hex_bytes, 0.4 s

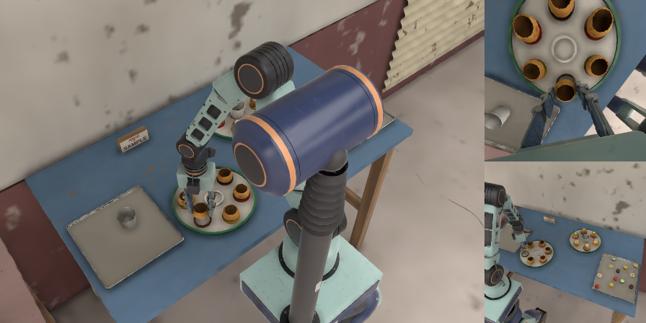R -139 1145 837, -1 100 0, 99 1 -17, 48. Base. Camera 1217, -1 75 67, 100 1 0

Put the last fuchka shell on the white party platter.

80181A867800800800A8B800800800
